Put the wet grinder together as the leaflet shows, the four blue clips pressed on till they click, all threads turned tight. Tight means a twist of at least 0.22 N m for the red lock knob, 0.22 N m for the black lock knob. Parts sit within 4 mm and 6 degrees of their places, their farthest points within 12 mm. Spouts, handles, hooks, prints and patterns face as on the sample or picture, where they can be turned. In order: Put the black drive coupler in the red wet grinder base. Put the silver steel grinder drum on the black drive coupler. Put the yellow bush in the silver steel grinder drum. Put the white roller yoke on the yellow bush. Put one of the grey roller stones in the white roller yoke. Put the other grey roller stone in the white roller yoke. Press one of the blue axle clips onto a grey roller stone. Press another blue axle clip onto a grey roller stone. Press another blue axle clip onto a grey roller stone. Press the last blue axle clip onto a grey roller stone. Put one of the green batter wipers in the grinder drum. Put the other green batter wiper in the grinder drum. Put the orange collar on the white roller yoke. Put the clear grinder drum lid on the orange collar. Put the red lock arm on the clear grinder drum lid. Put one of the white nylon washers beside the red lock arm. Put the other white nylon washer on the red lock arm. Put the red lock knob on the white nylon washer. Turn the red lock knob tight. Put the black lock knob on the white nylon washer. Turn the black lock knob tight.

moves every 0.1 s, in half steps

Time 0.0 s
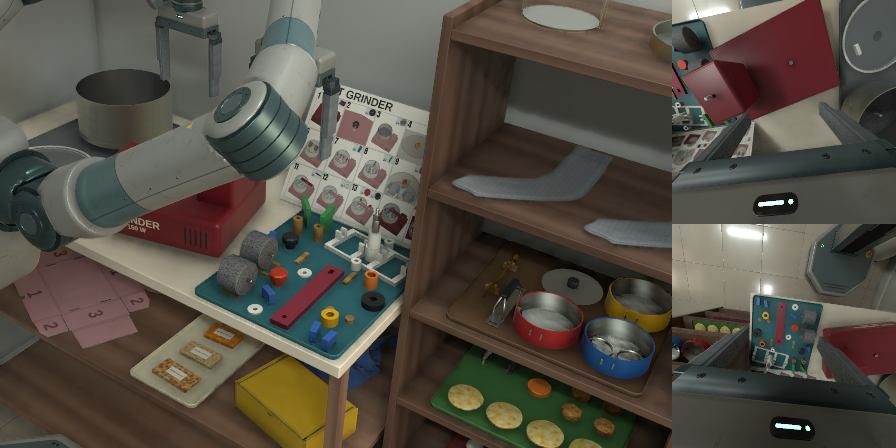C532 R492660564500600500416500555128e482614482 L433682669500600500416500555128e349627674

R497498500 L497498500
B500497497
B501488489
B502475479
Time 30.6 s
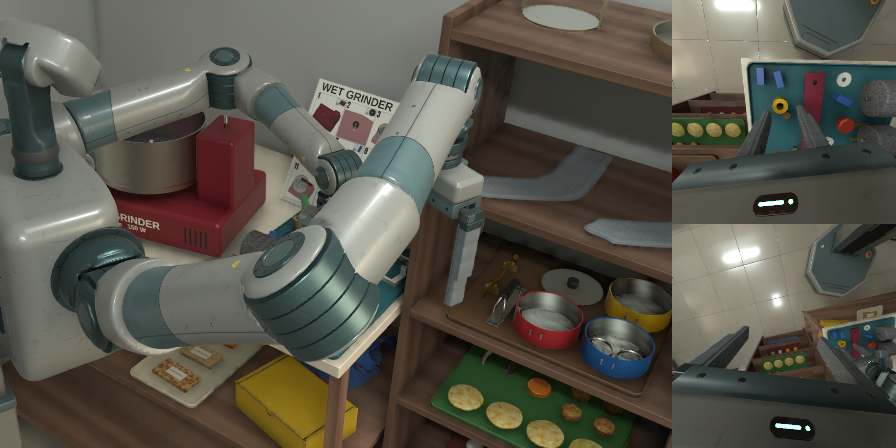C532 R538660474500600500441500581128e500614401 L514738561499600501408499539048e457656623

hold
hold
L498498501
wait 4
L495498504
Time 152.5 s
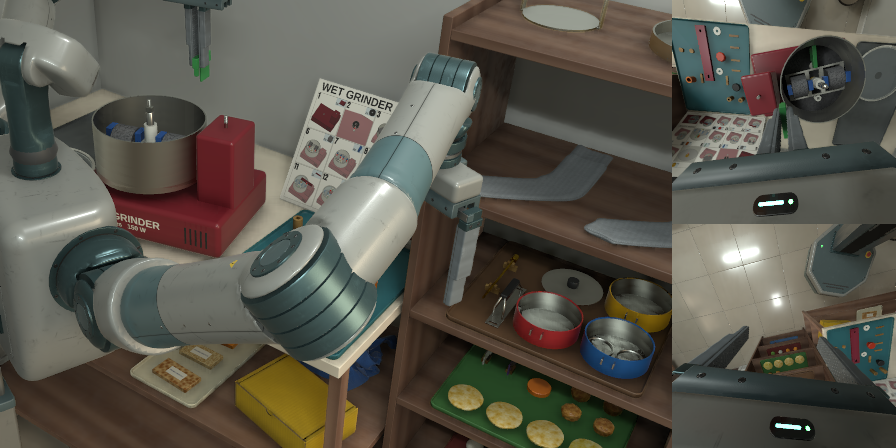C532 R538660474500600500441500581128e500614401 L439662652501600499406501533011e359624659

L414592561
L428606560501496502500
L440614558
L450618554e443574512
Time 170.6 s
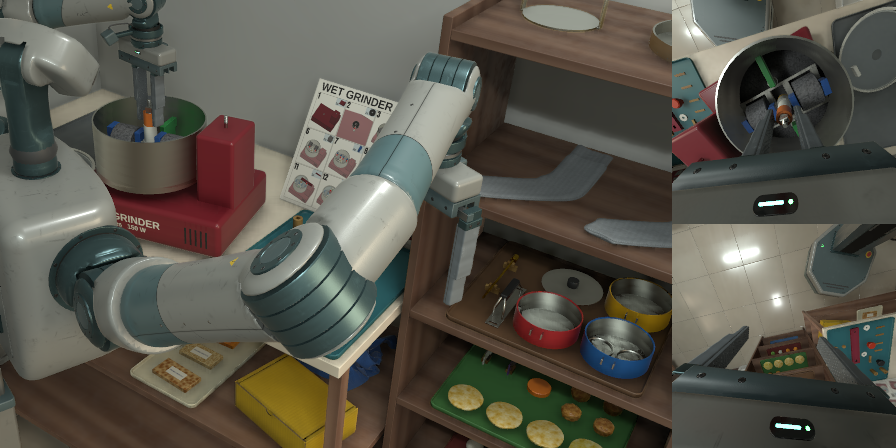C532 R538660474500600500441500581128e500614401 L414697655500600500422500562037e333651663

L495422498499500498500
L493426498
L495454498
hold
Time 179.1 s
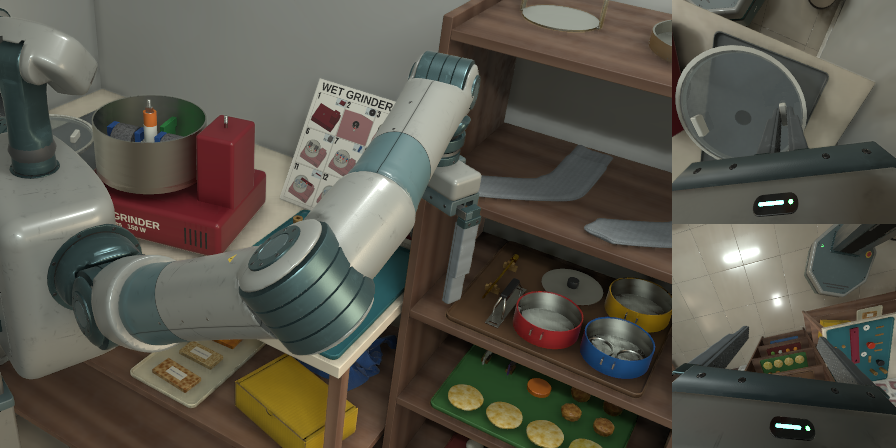C532 R537660475500600500441500581128e500614401 L323724691500600500400500504012e279682622

Re501500502 L537366474500464500500e508408516
L537366474499464498500e512408515
L535366474499464498500e516406515
L535368474499464498500e517410511
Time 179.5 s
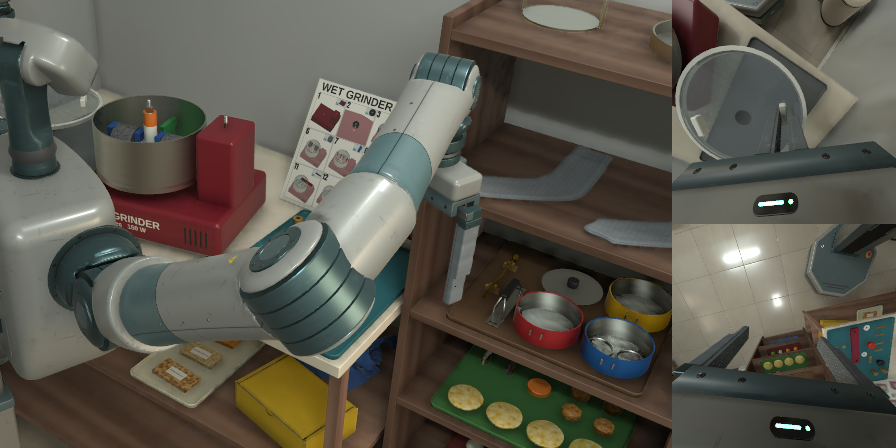C532 R538660474500600500441500581128e500614401 L329702687500600500401500483012e280666625

L535368474499464498500e520404508
L537372474499466498500e522398503
L546380468499464498500e523388492
L560392459499462498500e527372480
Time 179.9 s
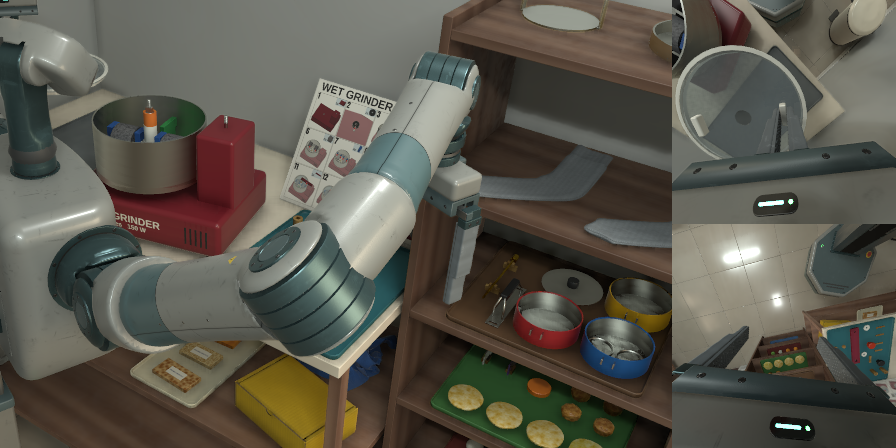C532 R537660474500600500441500581128e500614401 L335682683500600499407500463012e284650626

L578420446501462497500e526360461
L598448435501462497500e532352448
L609474426501464497500e537372455
L614488422501464497500e540400470
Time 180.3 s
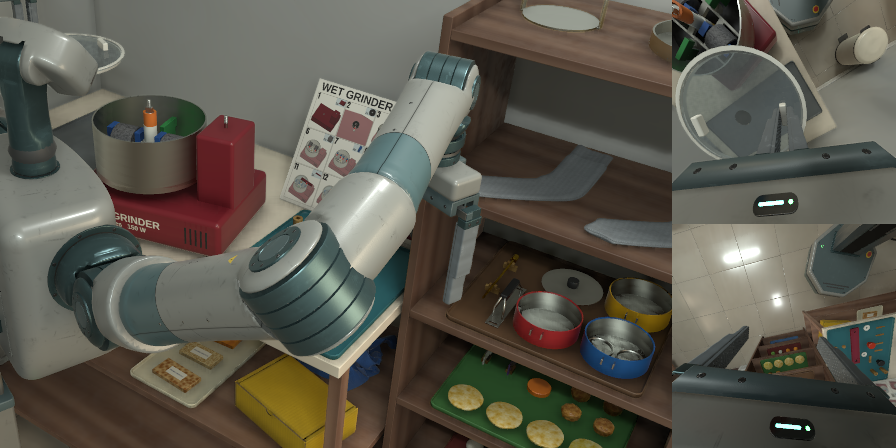C532 R537660474500600500441500581128e500614401 L350671674500600500418499443012e289626619

L616496422501464496500e542426487
L614498422501464496500
L614498422499464496500e551442505
L614498422499464496500e557442509
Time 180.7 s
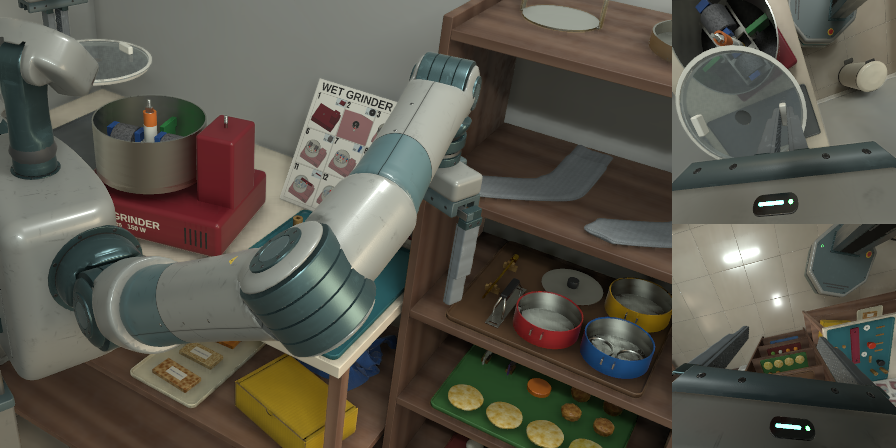C532 R538660474500600500441500581128e500614401 L369671661500600500431500428012e297614617

L614498422499464496500e566436506
L614498422501464496500e570438506
L614498422501462497500e573446514
L613500425501462497500e576460528
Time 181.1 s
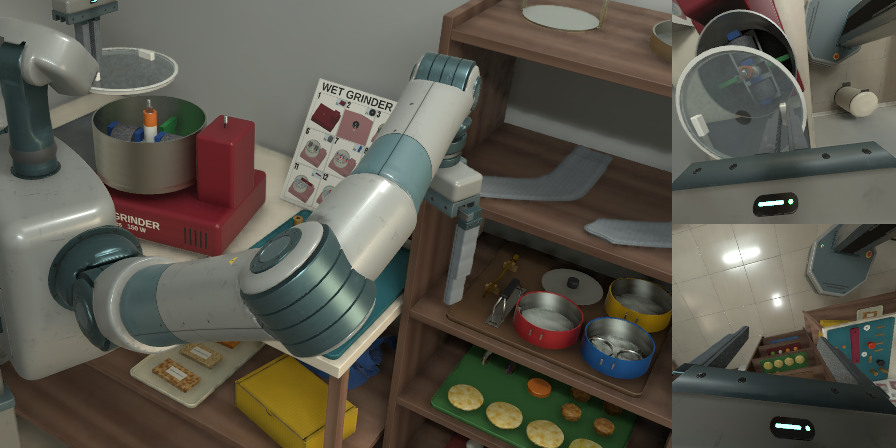C532 R538660474500600500441500581128e500614401 L389671648500600500448499415012e309603619

L601510432501464496500e571472532
L585524441501470496500e563486539
L563526456501478496500e548494532
L544522469501484496500
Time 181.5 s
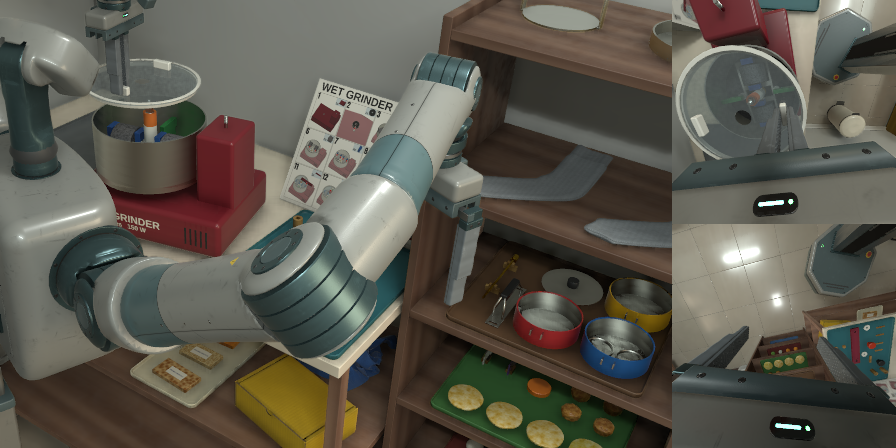C532 R538660474500600500441500581128e500614401 L404674638500600500464500407012e321598624

L524512483
hold
L501500497
hold
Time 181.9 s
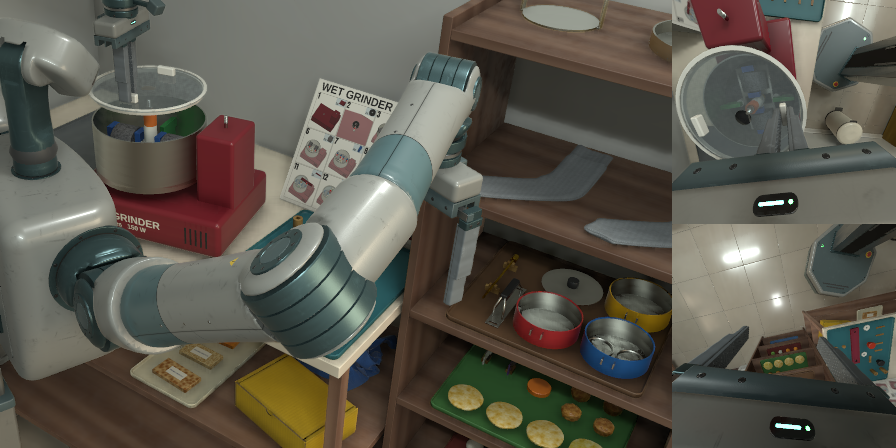C532 R538660474500600500441500581128e500614401 L407676636501600499468500405012e323598625

hold
hold
L497498499503500501500
L496498501
hold
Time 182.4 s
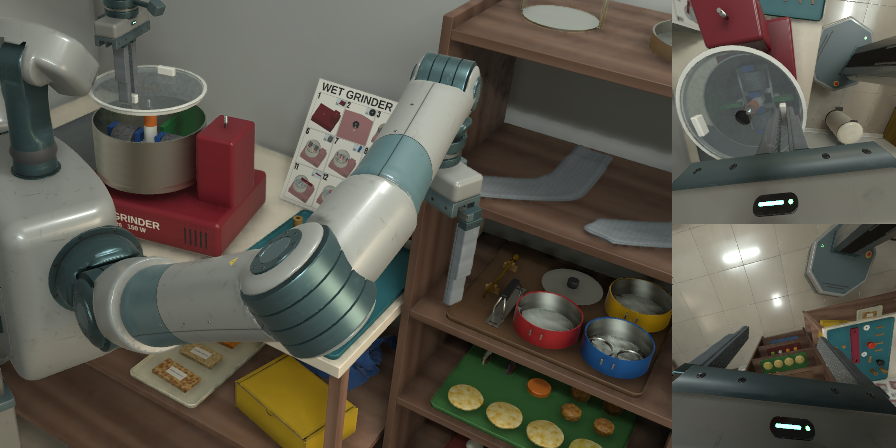C532 R538660474500600500441500581128e500614401 L407676636501600500468500405012e323598625

hold
L496520501
L496542501
L496556499
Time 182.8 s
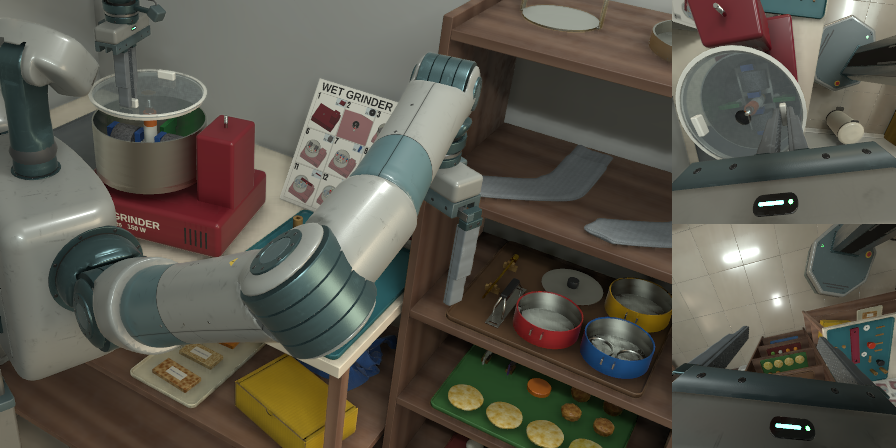C532 R538660474500600500441500581128e500614401 L407680636500600500468500405012e323598626

L496556499
L497546499
L497540499
L497534499
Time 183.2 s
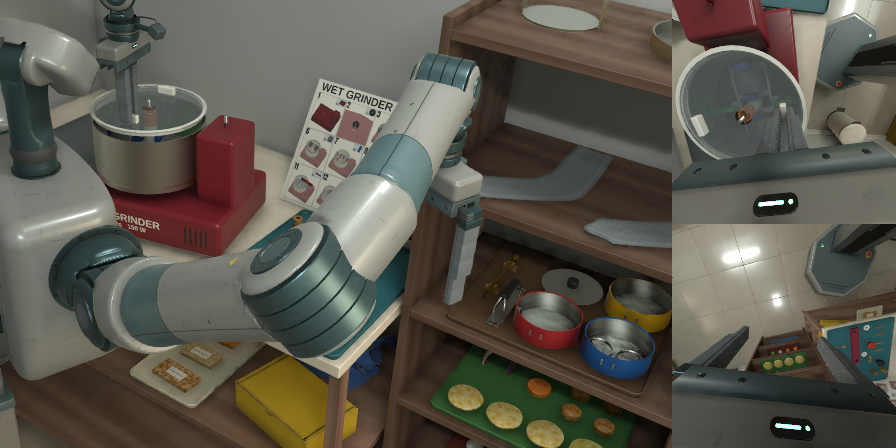C532 R538660474500600500441500581128e500614401 L407688636500600500468500405012e324601629

L497532499
L497524499
L497524499498498501500
hold
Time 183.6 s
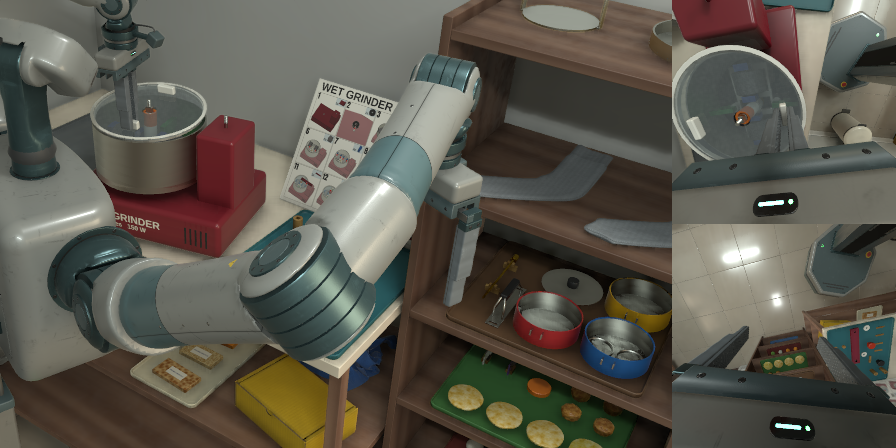C532 R538660474500600500441500581128e500614401 L407691636502600503469504405012e324601630

hold
hold
hold
L496498499
L497488499
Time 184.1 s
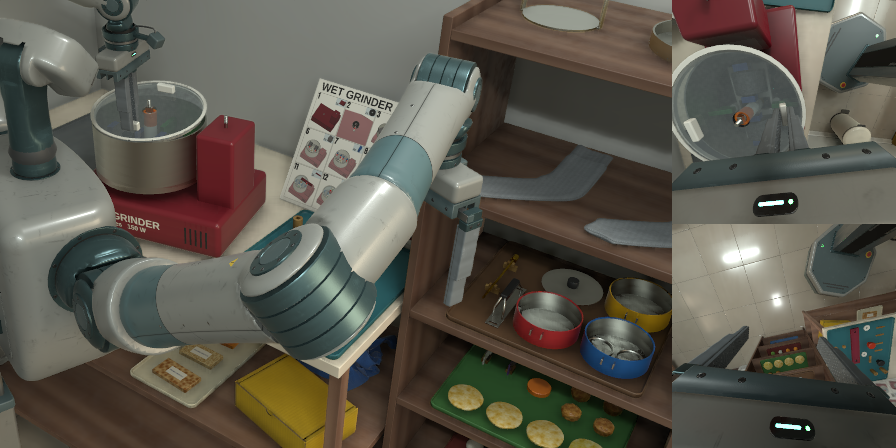C532 R538660474500600500441500581128e500614401 L407691636502600502469503405013e324601630

L497478499
L499474498
L499480496
hold
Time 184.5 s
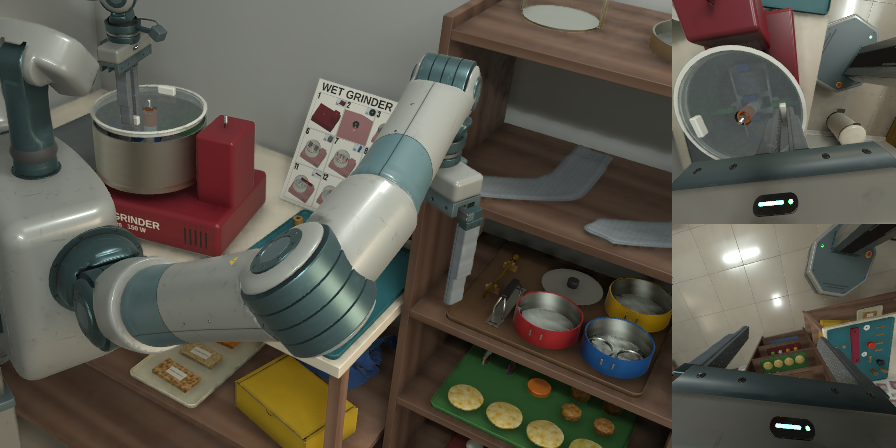C532 R538660474500600500441500581128e500614401 L408688636501600500469500405012e324601630

hold
hold
L498496501
hold
hold
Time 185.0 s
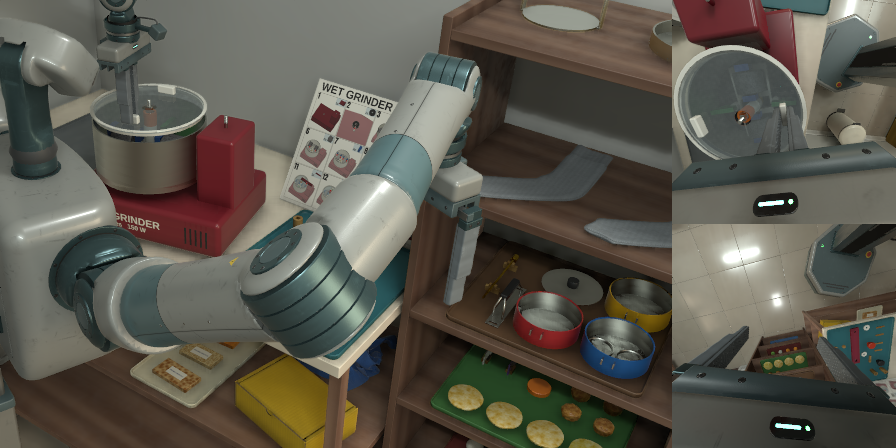C532 R538660474500600500441500581128e500614401 L407688636501600500469500405012e324601629

hold
L498502501
L498510501
L497520499
L497524499
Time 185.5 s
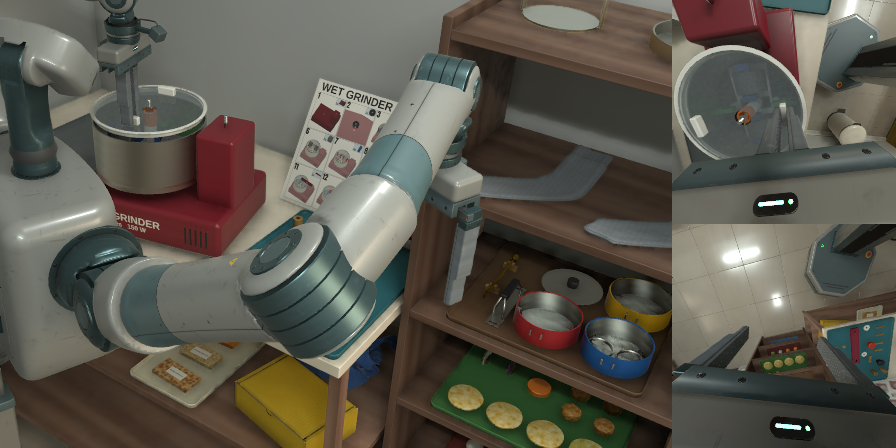C532 R538660474500600500441500581128e500614401 L408689636501600500469501405012e325601630

L497522499
L499516498
hold
L497502499
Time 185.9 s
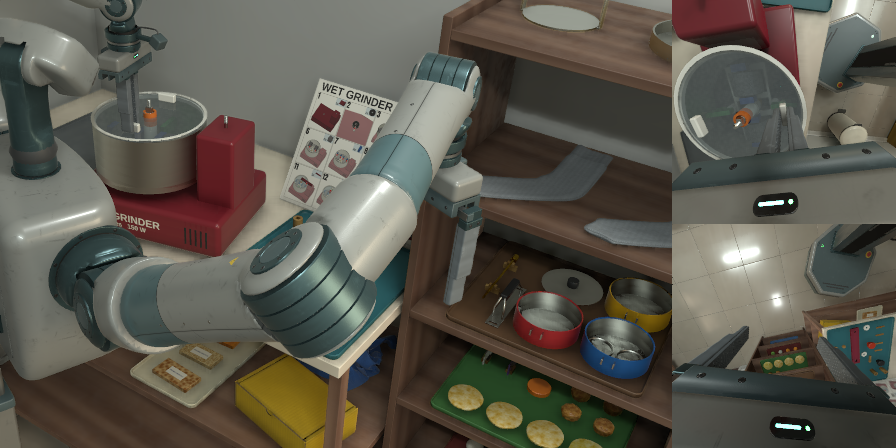C532 R538660474500600500441500581128e500614401 L408693636501600500469501405012e325602631

hold
hold
L498500501500500500510
L500494500499502498500
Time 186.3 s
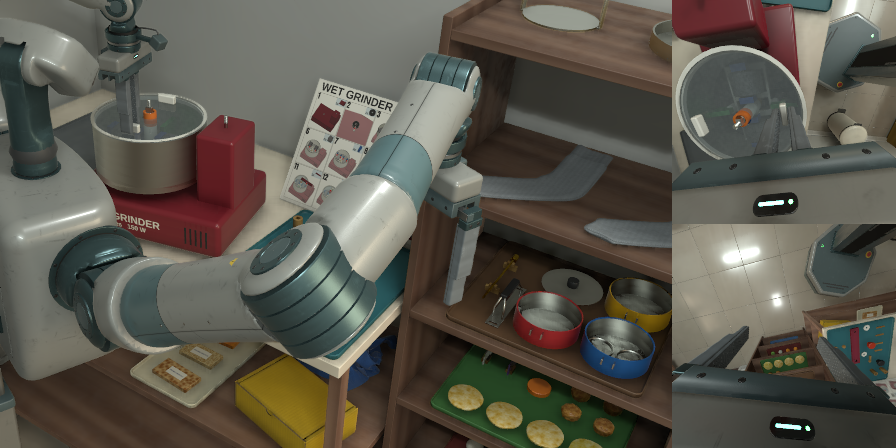C532 R538660474500600500441500581128e500614401 L407693636500600500469500405022e325602631

L512466493499506498500
L521440488499510498500
L521444486500510500500
L513466489
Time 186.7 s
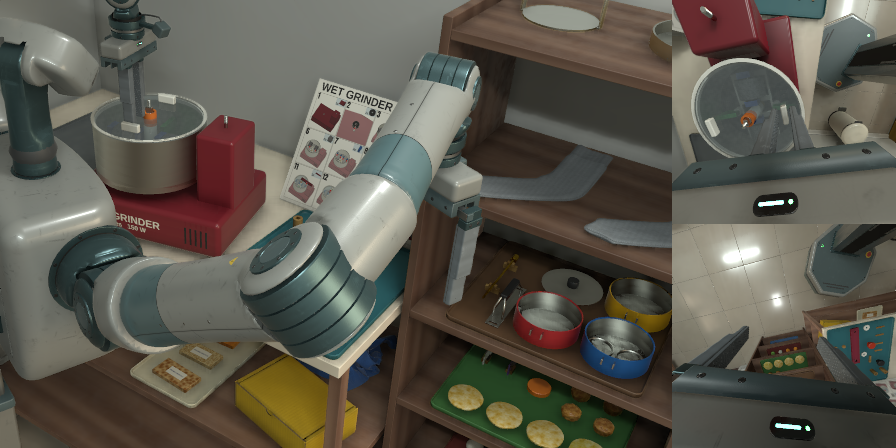C532 R538660474500600500441500581128e500614401 L410685635501600500464500407022e327600630

hold
hold
hold
hold
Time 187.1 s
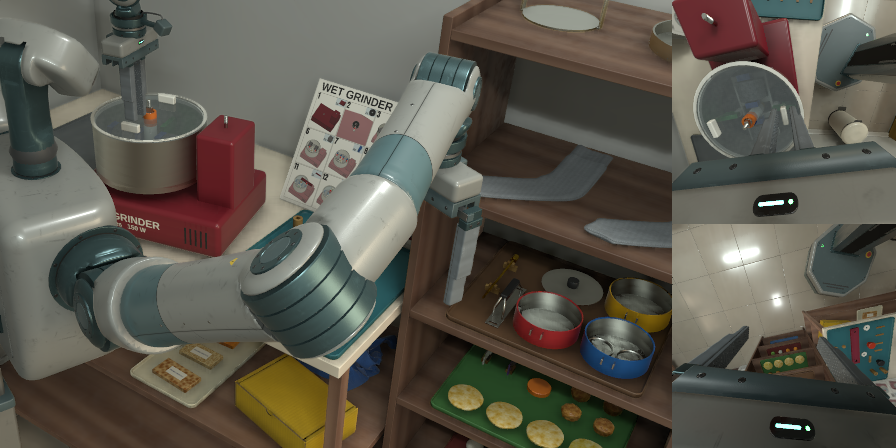C532 R538660474500600500441500581128e500614401 L411685635501600500464500407022e327599630

hold
hold
Le496518518
Le492544541
Le490566559
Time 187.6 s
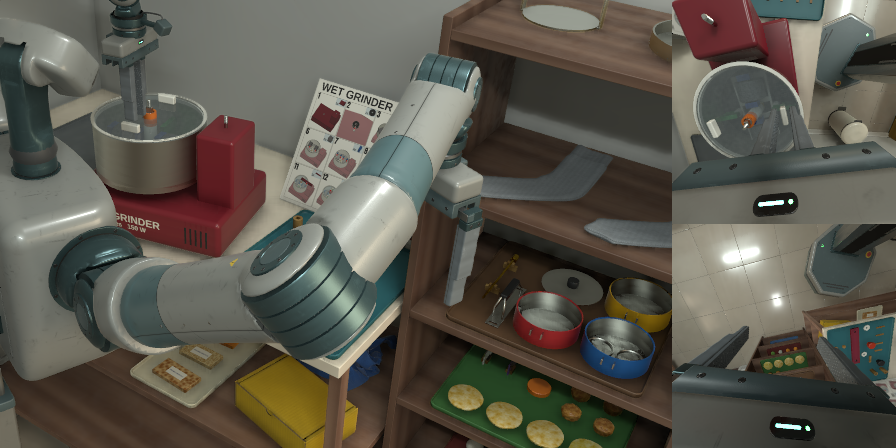C532 R538660474500600500441500581128e500614401 L411685634501600500464500407022e327601632

Le494574566
Le498574565
Le503574561
Le505572556
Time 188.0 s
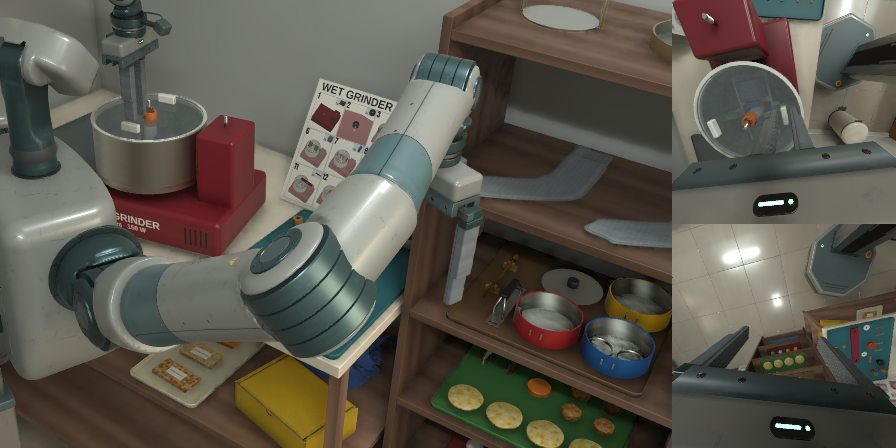C532 R538660474500600500441500581128e500614401 L411685635501600500464500407022e326614642

Le510568552
Le513564546
Le513560542
Le516556539
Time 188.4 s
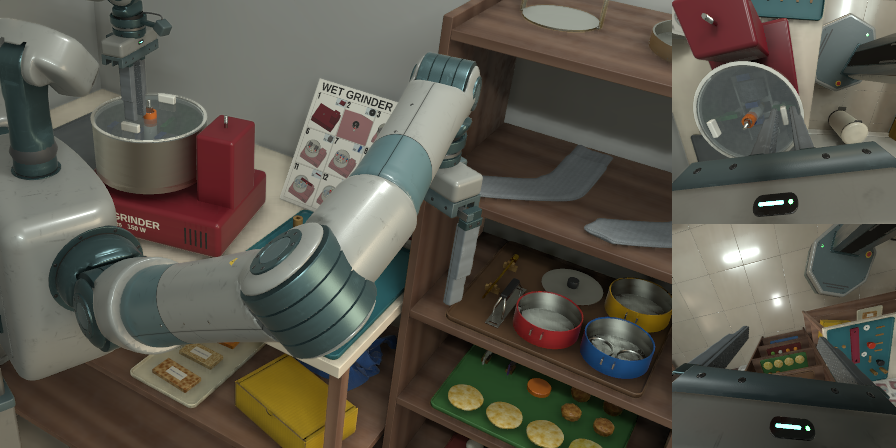C532 R538660474500600500441500581128e500614401 L411685635501600500464500407022e327625650

Le517552534
Le518550532
Le517548530
Le518544527
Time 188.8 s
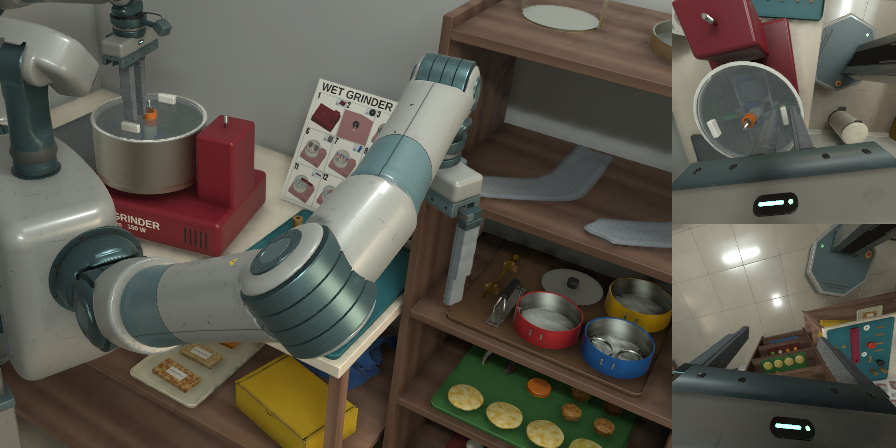C532 R538660474500600500441500581128e500614401 L411685635501600500464500407022e330633656

Le518542525
Le519540523
Le520538520
Le518536519
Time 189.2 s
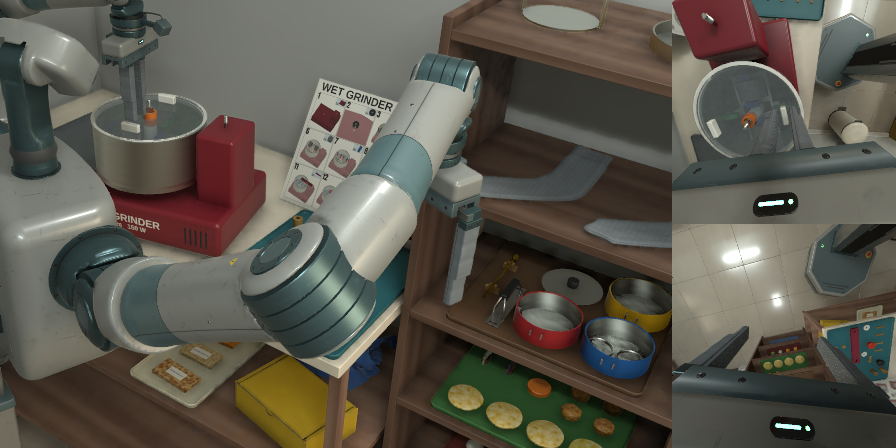C532 R538660474500600500441500581128e500614401 L411685635501600500464500407022e332640660

Le519536518
Le521534518
Le521534518
Le521536518
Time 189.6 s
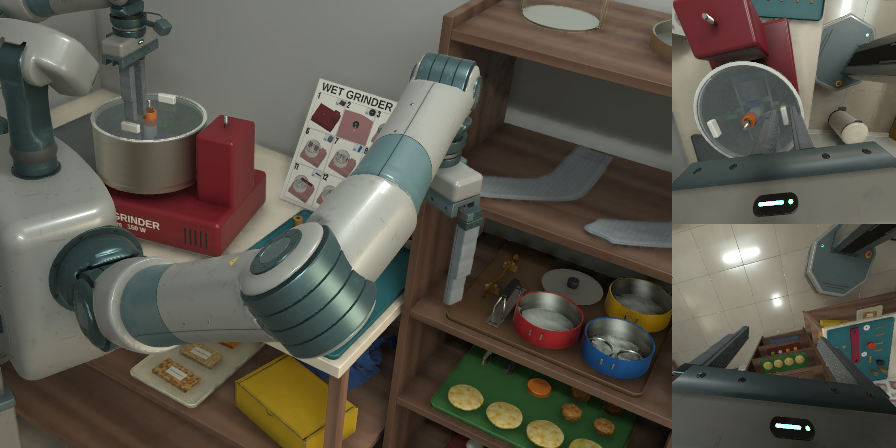C532 R538660474500600500441500581128e500614401 L411685635501600500464500407022e336646663

Le521534516
Le523534515
Le522530513
hold
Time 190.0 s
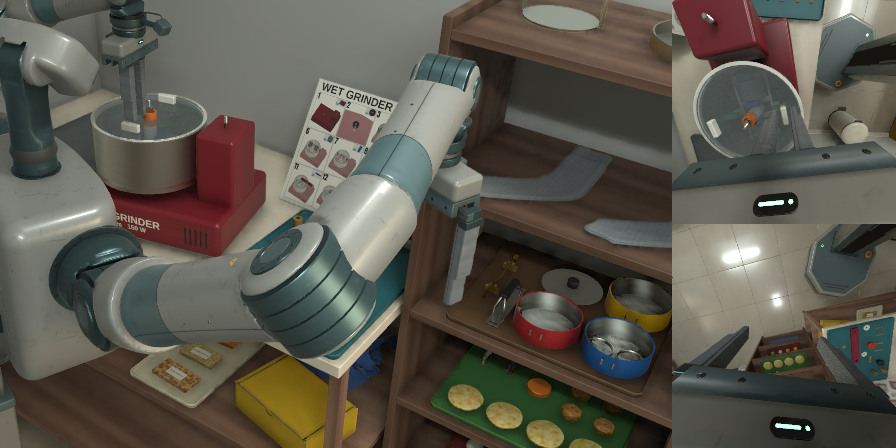C532 R538660474500600500441500581128e500614401 L411685635501600500464500407022e339651665

hold
hold
L497498499
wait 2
R497496499 L498496501
R497488499e503488501 L497488499e503490501
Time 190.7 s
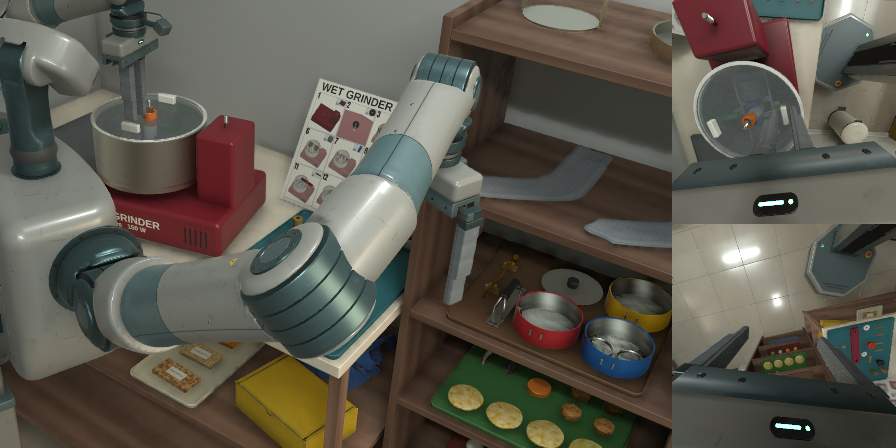C532 R538660474500600500441500581128e500614401 L411684635501600500464500407022e340653666

R497474499e503474501 L497474499e503474501
R497456499e503456501 L497456499e503456501
R497440499e501444504 L497440499e503444501
R497428499e498434507 L497428499e504436501
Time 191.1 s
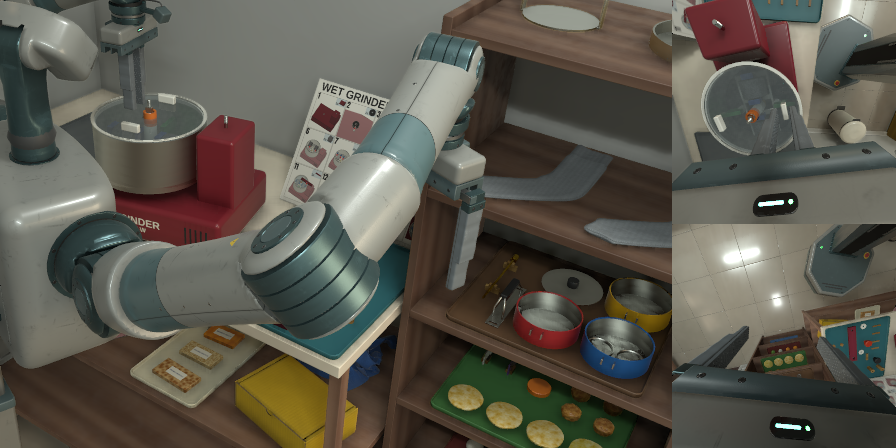C532 R538652474500600500441500581128e500609401 L411677635501600500464500407022e340647666

R497430499e498436507 L499432498e504436501
R497438499e499440504 L499440498e504442501
R499444498e501444502 L499444498e503444501
R499444498e501444502 L499442498e503444501
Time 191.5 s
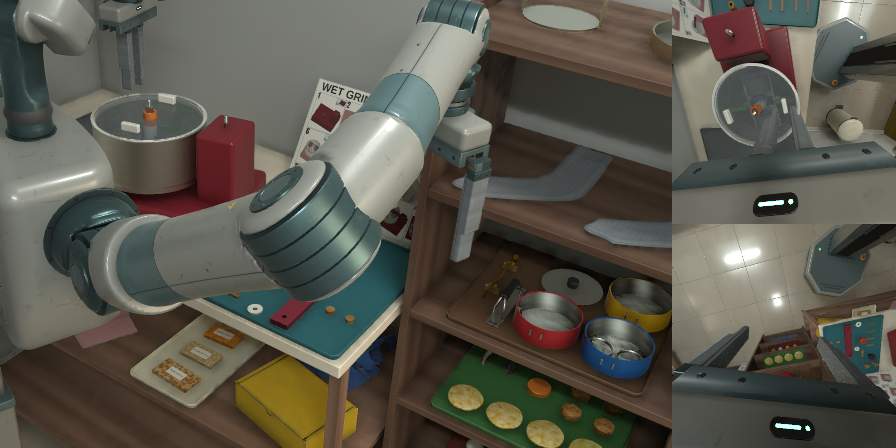C532 R538642474500600500441500581128e499598402 L411667635501600500464500407022e340637666

R499444498e501444502 L497442499e502444499
R497446499e503446501 L497446499e502446499
R497454499e504450501 L497454499e500450500
R497468499e506462498 L497468499e498462501
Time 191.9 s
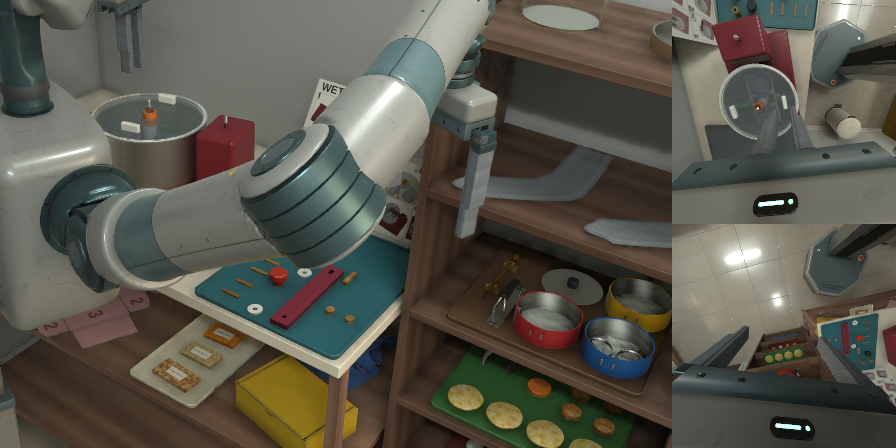C532 R538633474500600500441500581128e500589402 L411658635501600500464500407022e340628666

hold
hold
hold
hold
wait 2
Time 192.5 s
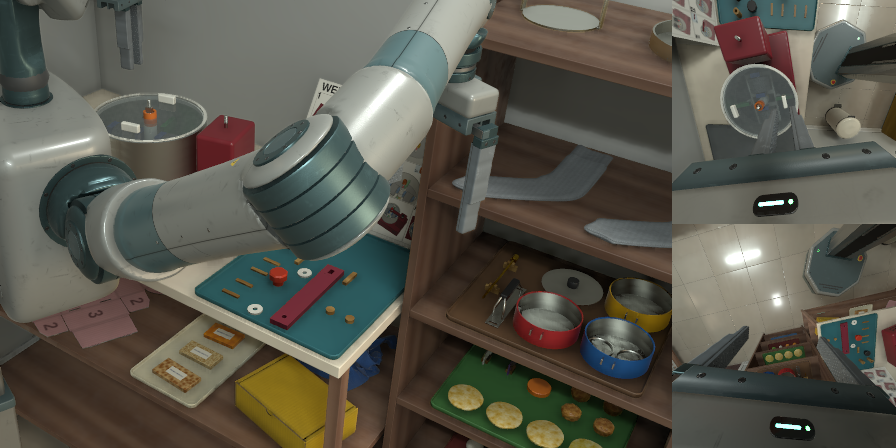C532 R538632474500600500441500581128e500587401 L411657635501600500464500407022e340625666

hold
L496498499
L496498501502498499500
L494498502
L492496503
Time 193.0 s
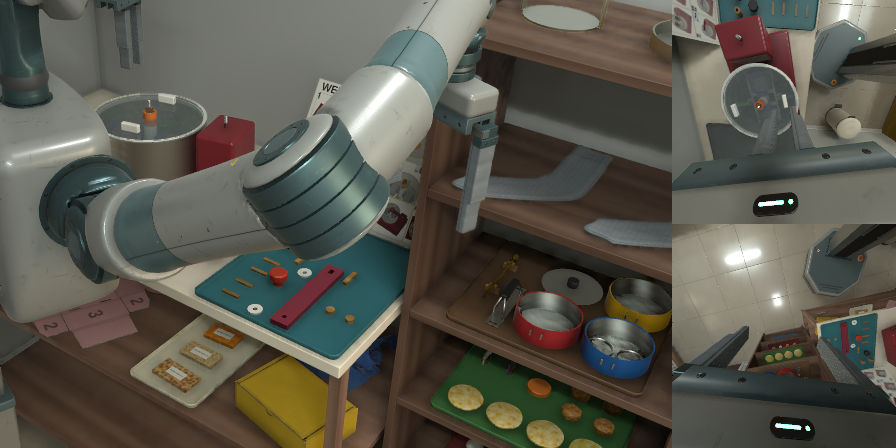C532 R538632474500600500441500581128e500587401 L410657635501600500465501406022e339625665

L491496503500498500500e490494495
L489496504500496500500e485490493
L489496506
L488496507502496499500
